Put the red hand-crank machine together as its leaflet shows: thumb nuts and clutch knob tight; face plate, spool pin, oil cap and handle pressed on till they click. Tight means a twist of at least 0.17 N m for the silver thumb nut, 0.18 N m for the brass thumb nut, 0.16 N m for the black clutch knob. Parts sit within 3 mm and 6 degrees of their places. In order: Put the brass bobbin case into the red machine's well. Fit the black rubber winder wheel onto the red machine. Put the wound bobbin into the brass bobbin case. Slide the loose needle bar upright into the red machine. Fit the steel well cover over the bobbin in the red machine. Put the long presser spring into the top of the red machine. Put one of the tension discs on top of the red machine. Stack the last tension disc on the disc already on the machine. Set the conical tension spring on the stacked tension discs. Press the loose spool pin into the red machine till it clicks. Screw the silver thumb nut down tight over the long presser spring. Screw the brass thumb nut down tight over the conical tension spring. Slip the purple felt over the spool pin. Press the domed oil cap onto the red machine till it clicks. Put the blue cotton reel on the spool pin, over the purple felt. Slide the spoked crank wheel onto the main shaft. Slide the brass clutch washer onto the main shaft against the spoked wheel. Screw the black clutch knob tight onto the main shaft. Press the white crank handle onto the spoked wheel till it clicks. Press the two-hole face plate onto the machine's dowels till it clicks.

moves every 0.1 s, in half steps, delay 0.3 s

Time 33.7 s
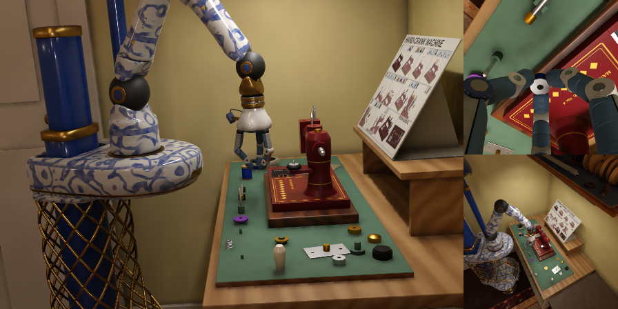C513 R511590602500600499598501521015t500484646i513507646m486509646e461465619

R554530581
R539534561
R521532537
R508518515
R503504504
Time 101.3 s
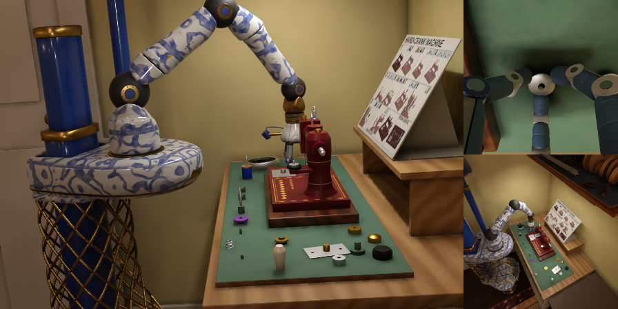C513 R543614668499600499553501585023t500481647i518510646m483510646e493490648

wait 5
R500480500
R500454498
R497424494
R494406487
R490396475t500507497i493496497m507495496
R485396464i492496497m508494496
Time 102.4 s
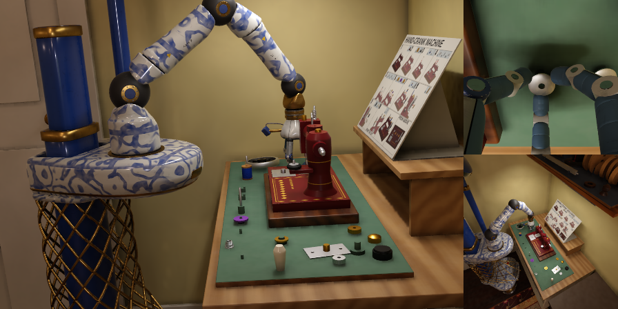C513 R543609668499600499553501585023t500482647i518510646m483510646e491487647

R479400450t500508496i491495496m509494495
R475406439m509494496
R476412431t500508497
R479416424
R489422419
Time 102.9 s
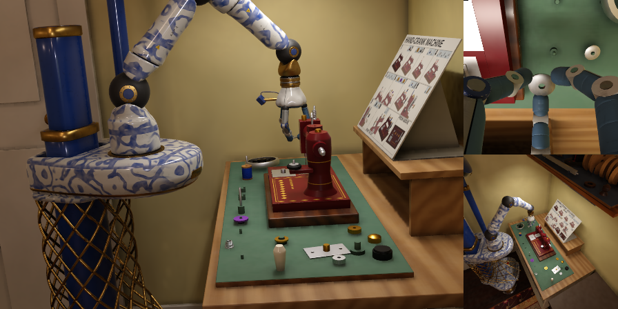C513 R540583660500600500553500585023t500482646i518510646m483510646e477473640

R500428413
R517440407
R533454403
R547472403
R554486408
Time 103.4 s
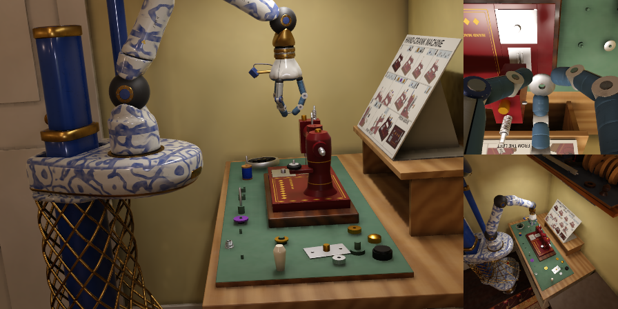C513 R536562640500600500553500585023t500482647i517510646m483510646e463464632

R546504427
R531514449e531520488
R515512476
R505506493t500506497i492496497m508495497
Rt500505498i494497498m507496498
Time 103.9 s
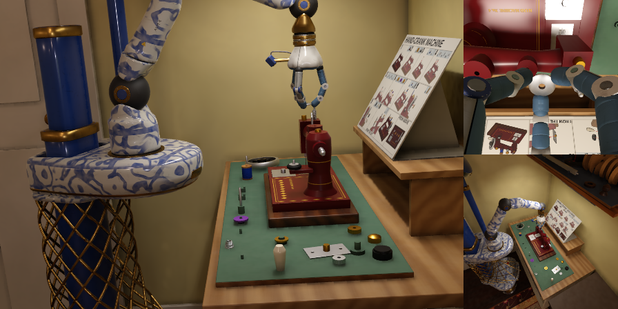C513 R547555616498600500553501585023t500482647i517510646m483510646e470468624

R500500500500500498500m507496497
hold
Ri494496497
hold
R498502498
